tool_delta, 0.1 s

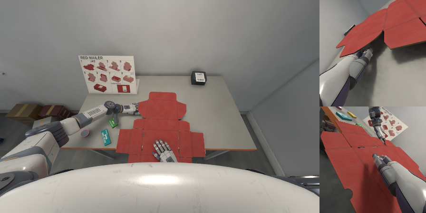R 18 739 112, -16 95 26, -49 -31 81, 29, tips 55 104 74, 27 143 97, 4 154 102, -18 146 97, -39 121 88. L -191 748 426, 22 97 9, -90 24 -37, 30, tips 55 -104 74, 27 -143 97, 4 -153 102, -18 -145 98, -40 -123 85. Base. Head 0 56. Camera 1496, 0 83 56, 100 0 0

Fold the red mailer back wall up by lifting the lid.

R497504516498500501501t500500500i500500500m500502498r500501499l499502497 L500500500t500500500m500500500r500500500l500500500 B500500500 E500500
